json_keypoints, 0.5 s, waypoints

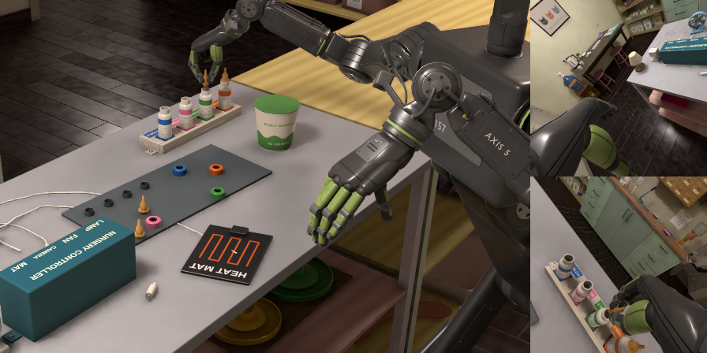R 302 -725 990, 1 0 -100, 76 -64 0, 4, tips 15 38 125, 24 56 125, 7 59 125, -10 43 56, -22 42 51. L 482 267 1185, 0 0 -100, -100 0 0, 96, tips 15 12 123, 21 -106 124, 4 -106 125, -13 -107 122, -28 -104 102. Base. Camera 1068 1164 1840, -39 -78 -48, -90 43 4
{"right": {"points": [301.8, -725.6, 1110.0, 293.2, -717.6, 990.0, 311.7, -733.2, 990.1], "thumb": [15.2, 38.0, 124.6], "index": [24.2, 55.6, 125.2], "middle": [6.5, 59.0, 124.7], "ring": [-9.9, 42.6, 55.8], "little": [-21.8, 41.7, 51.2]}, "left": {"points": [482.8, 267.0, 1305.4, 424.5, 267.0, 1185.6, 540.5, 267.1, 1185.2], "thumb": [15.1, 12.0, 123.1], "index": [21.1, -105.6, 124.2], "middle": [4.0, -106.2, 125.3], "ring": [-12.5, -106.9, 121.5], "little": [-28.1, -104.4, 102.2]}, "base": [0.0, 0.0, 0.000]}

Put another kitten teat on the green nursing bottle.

{"right": {"points": [302.8, -725.2, 1099.6, 295.8, -718.6, 979.6, 311.1, -731.5, 979.6], "thumb": [16.3, 45.7, 122.4], "index": [22.6, 50.5, 123.5], "middle": [6.4, 56.0, 123.5], "ring": [-10.0, 42.3, 55.9], "little": [-21.2, 40.9, 51.9]}, "left": {"points": [482.5, 267.1, 1305.6, 424.3, 266.9, 1185.7, 540.3, 267.0, 1185.5]}, "base": [0.0, -0.1, 0.000]}
